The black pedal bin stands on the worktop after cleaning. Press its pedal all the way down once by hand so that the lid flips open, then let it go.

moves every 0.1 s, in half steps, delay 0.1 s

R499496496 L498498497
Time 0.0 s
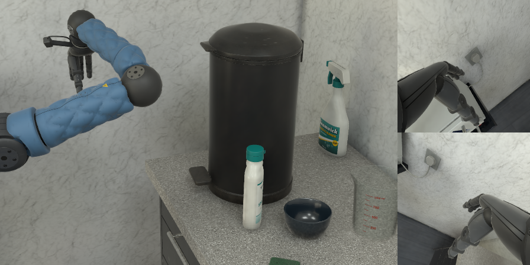C525 R416662674500600500477500597096t517487622i529606624m506607625r482607621e467631589 L319658673500600500522500403096t517513622i529394623m506393625r482393621e254627617

R502498493500504500500
R507500489498512501500
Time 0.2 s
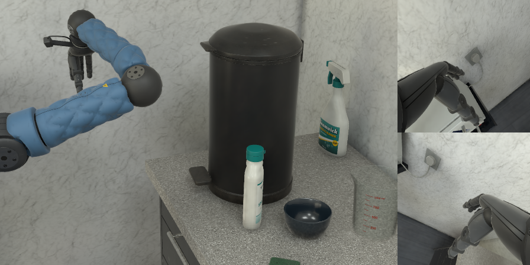C525 R417661674500600500478500598096t517487622i529606624m506607625r482607621e467631589 L319658673500600500522500403096t517513622i529394623m506393625r482393621e254627617

R520504484498520501500
R539508475497524500500
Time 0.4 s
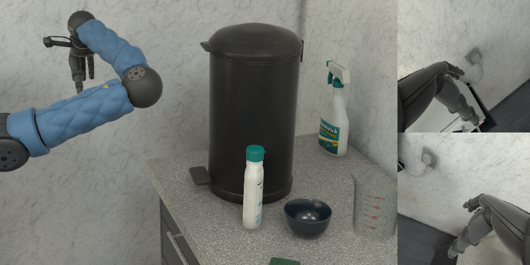C525 R418662673499600499484501599096t517487622i529606623m506607625r482607621e467631588 L319658673500600499522500403096t517513622i529394623m506393625r482393621e254627617

R552512469496526501500e513518464 L499496496
R562516466496528501500e506494447
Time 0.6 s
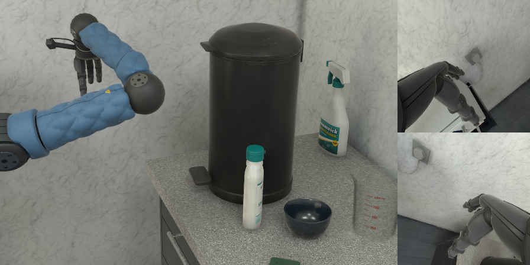C525 R423663670499600498493502600096t517487622i529606623m506607625r482607621e469634585 L319658673500600499522499403096t517513622i529394623m506393625r482393621e254627617

R569520465496530501500
R571524464496532501500
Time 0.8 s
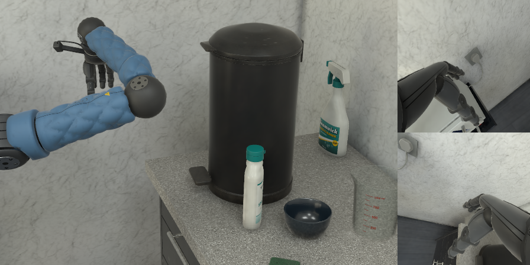C525 R431666667497600497504503600096t517487622i529606623m506607625r482607621e470633579 L319658673500600499522499403096t517513622i529394623m506393625r482393621e254627617

R569526465496534501500
R568528469496534501500
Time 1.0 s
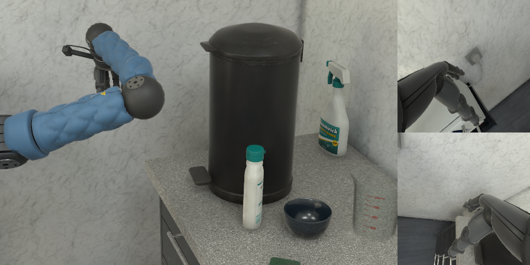C525 R439669663496600495517505598096t517487622i529606623m506607625r482607621e469631572 L319658673500600500523500403096t517513622i529394623m506393625r482393621e254627617

R567532472493534501500
R566534473493536501500
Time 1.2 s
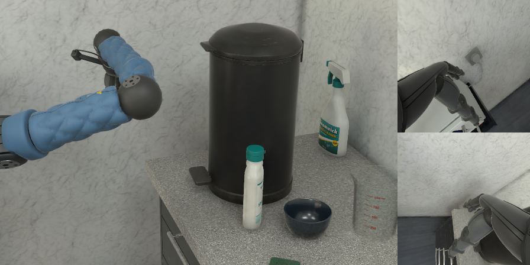C525 R446672660495600494530507595096t517487622i529606623m506607625r482607621e468628566 L319658673500600500523500403096t517513622i529394623m506393625r482393621e254627617

R565536476496536501500
R565540476496536501500 L498498497
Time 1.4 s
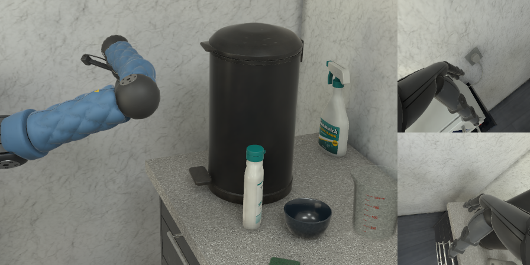C525 R454677658493599492543510590096t517487622i529606623m506607625r482607621e467627563 L319658673500600499522500403096t517513622i529394623m506393625r482393621e254627617

R565544479496536501500
R563550483496534501500
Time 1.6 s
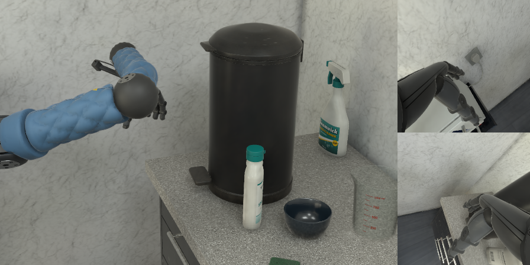C525 R461682655491599492555512583096t517487622i529606623m506607625r482607621e467626561 L319658673500600500522500403096t517513622i529394623m506393625r482393621e254627617

R560556486496532501500
R556560486496530501500
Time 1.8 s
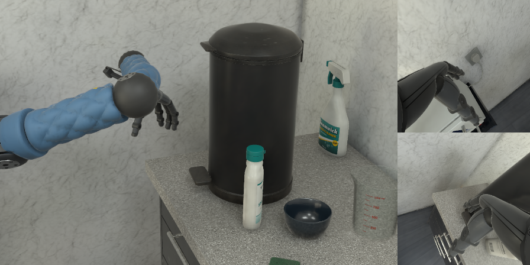C525 R468688654489599491565514575096t517487622i529606623m506607625r482607621e466625561 L319658673500600500522500403096t517513622i529394623m506393625r482393621e254627617

R551562490496528501500
R543562494497526500500
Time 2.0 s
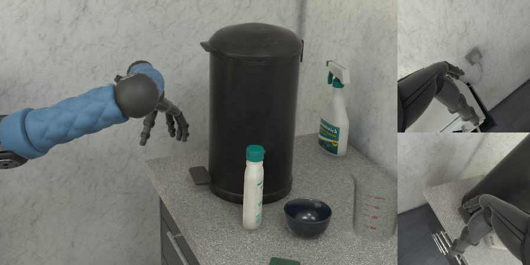C525 R475695653487599491573516567096t517487622i529606623m506607625r482607621e467626563 L319658673500600500522500403096t517513622i529394623m506393625r482393621e254627617

R535556495497522500500
R523546497497516500500
